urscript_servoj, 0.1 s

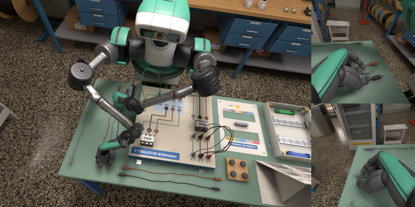R joints 113 24 -115 93 -126 101 4, 630 -173 40, 70 -11 -71, -15 -99 1, 10, tips 15 29 124, 15 65 125, 6 44 74, -10 40 66, -22 39 59. L joints 128 0 -125 103 12 38 133, 231 -174 39, -72 1 -70, 0 100 1, 10, tips 15 -29 125, 15 -65 125, 7 -43 74, -10 -40 66, -21 -39 60. Torso joints 183. Base. Camera 817 21 875, -55 0 -83, -12 99 7
servoj([1.9786, 0.4108, -2.0125, 1.6200, -2.1983, 1.7696, 0.0628]) # right
rq_move(227) # right
set_thumb([0.015, 0.029, 0.124]) # right
set_index([0.015, 0.065, 0.125]) # right
set_middle([0.006, 0.044, 0.074]) # right
set_ring([-0.010, 0.040, 0.066]) # right
set_little([-0.022, 0.039, 0.059]) # right
servoj([2.2398, 0.0063, -2.1733, 1.7982, 0.2141, 0.6695, 2.3232]) # left
rq_move(229) # left
set_thumb([0.015, -0.029, 0.125]) # left
set_index([0.015, -0.065, 0.125]) # left
set_middle([0.007, -0.043, 0.074]) # left
set_ring([-0.010, -0.040, 0.066]) # left
set_little([-0.021, -0.039, 0.060]) # left
set_torso([0.183])
set_base([0.000, 0.000, 0.0000])

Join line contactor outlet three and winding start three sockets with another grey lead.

servoj([1.9729, 0.4206, -2.0207, 1.6145, -2.2081, 1.7541, 0.0593]) # right
rq_move(228) # right
set_middle([0.006, 0.044, 0.073]) # right
set_little([-0.021, 0.039, 0.059]) # right
servoj([2.2269, -0.0163, -2.1701, 1.7841, 0.2161, 0.6581, 2.3244]) # left
set_thumb([0.015, -0.029, 0.124]) # left
set_index([0.015, -0.064, 0.125]) # left
set_middle([0.007, -0.043, 0.073]) # left
set_little([-0.021, -0.039, 0.059]) # left
